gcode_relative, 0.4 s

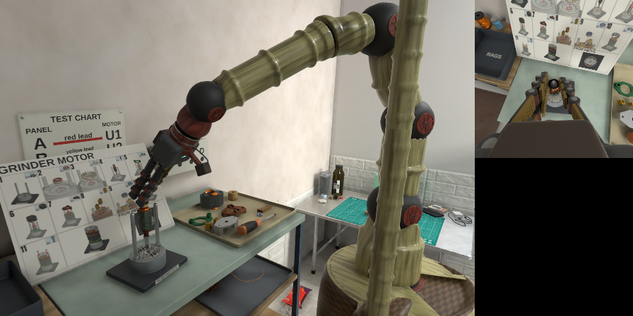R 400 516 203, 57 28 -77, 43 -90 -1, 22. Camera -244 781 440, 74 -64 -22, -65 -76 0

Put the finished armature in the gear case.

G91 G1 X-0.3 Y-0.4 Z-7.4 A0.0 B0.0 C0.0 S9.9
